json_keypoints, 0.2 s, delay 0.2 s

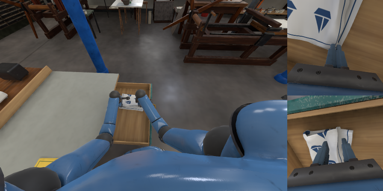R 548 -81 754, 19 -4 -98, -96 20 -20, 36. L 583 110 735, 17 -3 -99, -97 17 -17, 4. Base. Head -11 55. Camera 101 -14 1542, 56 -11 -82, -20 -98 0
{"right": {"points": [524.7, -75.5, 871.5, 574.8, -86.2, 759.4, 520.9, -75.1, 748.3]}, "left": {"points": [562.4, 113.2, 853.6, 571.2, 111.8, 733.4, 594.2, 107.7, 737.4]}, "base": [0.0, 0.0, 0.000], "head": [-0.197, 0.962]}

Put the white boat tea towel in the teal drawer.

{"right": {"points": [530.8, -79.4, 866.9, 576.3, -88.9, 752.8, 522.1, -77.0, 744.0]}, "left": {"points": [562.2, 113.2, 853.7, 569.5, 112.1, 733.2, 595.6, 107.4, 737.8]}, "base": [-0.1, 0.0, 0.000]}
